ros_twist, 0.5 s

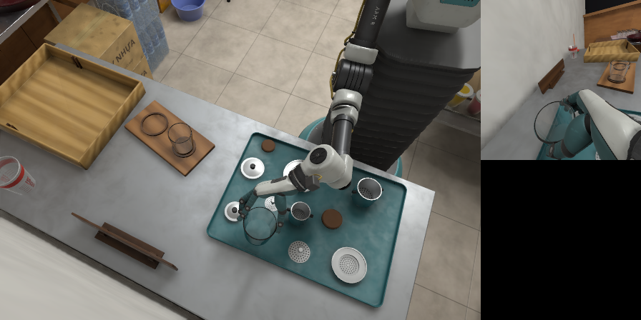R 653 -385 113, 73 -11 -68, -14 -99 0, 80, tips 13 0 124, 21 99 126, 4 92 125, -12 93 122, -28 94 107. Base. Camera 902 -380 943, -44 -10 -89, -21 98 0

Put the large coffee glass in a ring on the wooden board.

twist: {linear: {x: -0.101, y: -0.168, z: 0.114}, angular: {x: 0.01, y: 0.00, z: -0.32}}
gripper: {position: 0.065}
thumb: {thumb_x: 0.002, thumb_y: -0.001, thumb_z: 0.000}
index: {index_x: 0.000, index_y: 0.000, index_z: 0.000}
middle: {middle_x: 0.000, middle_y: 0.000, middle_z: 0.000}
ring: {ring_x: 0.000, ring_y: 0.000, ring_z: 0.000}
little: {little_x: 0.000, little_y: 0.000, little_z: 0.000}
cmd_vel: {linear: {x: 0.000, y: 0.000}, angular: {z: 0.000}}
